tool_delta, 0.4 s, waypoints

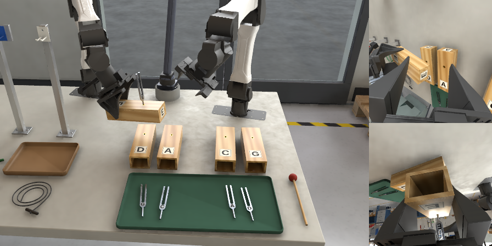R -213 587 1014, 53 84 -15, 26 0 96, 60. L 13 511 1048, -60 78 18, 72 62 -31, 75. Camera 1495, 0 53 85, 100 0 0

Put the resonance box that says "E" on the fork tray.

R497501500499500498490 L512520488494489546500
